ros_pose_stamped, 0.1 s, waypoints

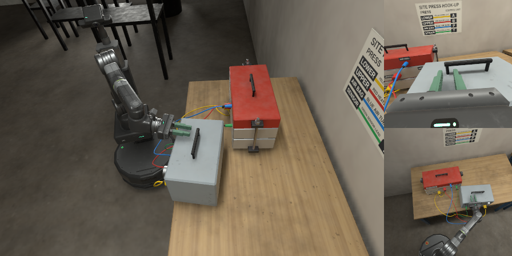R 642 365 1080, 37 92 -16, 93 -37 0, 26. Base. Camera 1297 327 1800, -68 6 -73, 20 98 -10
pose: {position: {x: 0.6416, y: 0.3646, z: 1.0796}, orientation: {x: -0.630, y: -0.426, z: -0.537, w: 0.364}}
gripper: {position: 0.0257}
base: {forward: 0.0000, left: 0.0000, turn_left: 0.000}

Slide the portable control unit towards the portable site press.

pose: {position: {x: 0.6486, y: 0.3844, z: 1.0696}, orientation: {x: -0.639, y: -0.433, z: -0.525, w: 0.358}}
base: {forward: -0.0001, left: -0.0002, turn_left: 0.000}
